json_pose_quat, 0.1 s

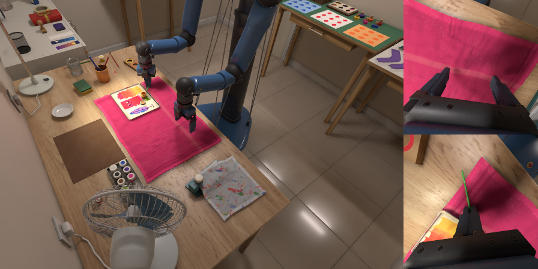R 472 -182 770, 0 0 -100, -69 73 0, 4. L 531 201 802, 0 0 -100, 0 100 0, 94. Base. Camera 1043 797 1656, -47 -44 -76, -73 69 5
{"right": {"position": [0.472, -0.182, 0.770], "rotation": [0.001, 0.370, -0.929, -0.002], "gripper": 0.004}, "left": {"position": [0.531, 0.201, 0.802], "rotation": [0.000, 0.000, -1.000, 0.000], "gripper": 0.094}, "base": [0.000, 0.000, 0.000]}

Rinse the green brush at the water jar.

{"right": {"gripper": 0.000}}
